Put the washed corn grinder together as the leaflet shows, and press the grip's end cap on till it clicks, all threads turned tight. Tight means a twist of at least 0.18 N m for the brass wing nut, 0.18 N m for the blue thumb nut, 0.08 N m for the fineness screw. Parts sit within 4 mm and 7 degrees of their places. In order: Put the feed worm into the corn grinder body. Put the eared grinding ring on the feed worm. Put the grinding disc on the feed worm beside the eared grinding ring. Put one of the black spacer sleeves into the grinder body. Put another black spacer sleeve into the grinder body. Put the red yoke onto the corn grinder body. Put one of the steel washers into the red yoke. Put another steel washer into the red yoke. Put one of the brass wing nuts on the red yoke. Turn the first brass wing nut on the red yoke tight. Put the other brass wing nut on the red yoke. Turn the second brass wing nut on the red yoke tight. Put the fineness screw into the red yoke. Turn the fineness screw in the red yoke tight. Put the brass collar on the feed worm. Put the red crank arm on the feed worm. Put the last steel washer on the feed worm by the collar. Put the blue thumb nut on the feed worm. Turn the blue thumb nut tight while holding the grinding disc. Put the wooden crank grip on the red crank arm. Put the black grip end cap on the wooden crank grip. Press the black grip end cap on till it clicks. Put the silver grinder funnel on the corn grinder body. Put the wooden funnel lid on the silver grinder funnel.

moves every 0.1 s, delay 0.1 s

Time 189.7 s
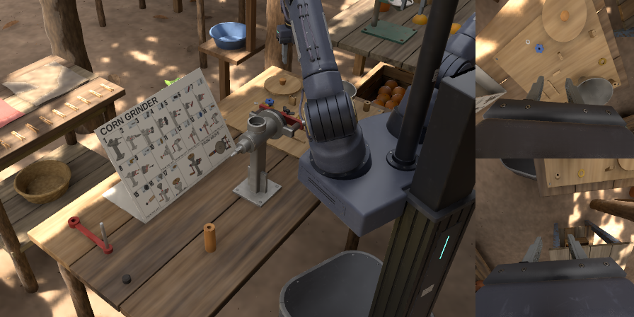C540 R646683658500600500422500562052e696637599 L547719635500600499598501521044e538626562

L557526521501505499500
L559527519500505500500
L559528515500504500500
L556530511501503500500
L550535505501503500500
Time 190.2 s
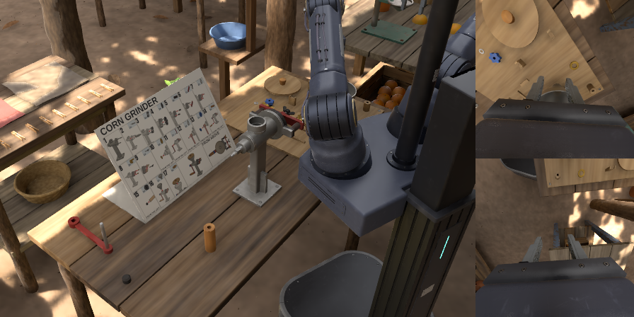C540 R646683658500600500422500562052e696637599 L578734645500600499599500513044e557643575

L542540501
L526537499501501499500
L512531499
L502517499
hold
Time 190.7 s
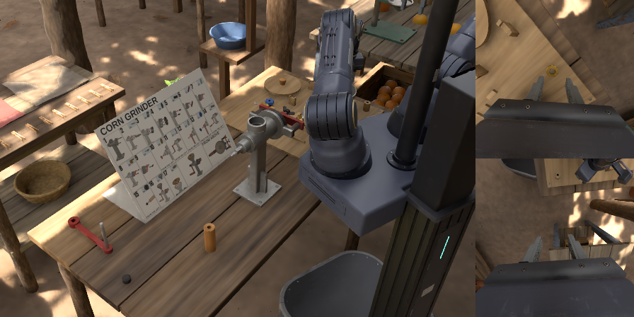C540 R646683658500600500422500562052e696637599 L594753646500600500599500510044e569659579

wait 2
L500499498
hold
L499503499
L496510500
L494517500
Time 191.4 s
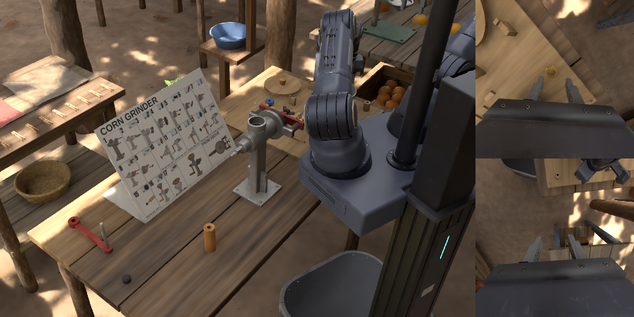C540 R646683658500600500422500562052e696637599 L594754646500600500599500510044e569661580

L496519500
L498519499
L500516499
L500511498
hold
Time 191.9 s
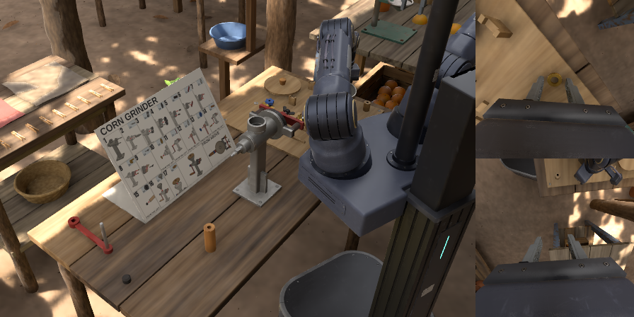C540 R646683658500600500422500562052e696637599 L592763647500600500599500510044e569668581

L499500499
hold
L500499499500500501460
L500499499500500501460
L500499498500500500460
